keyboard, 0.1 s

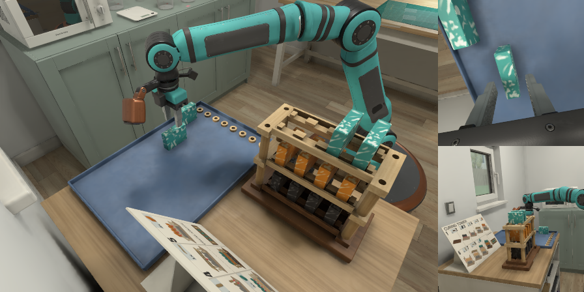R -151 525 659, 0 100 0, 74 0 -67, 42. Camera 1436, -1 70 71, 100 1 0

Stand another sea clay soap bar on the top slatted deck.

-
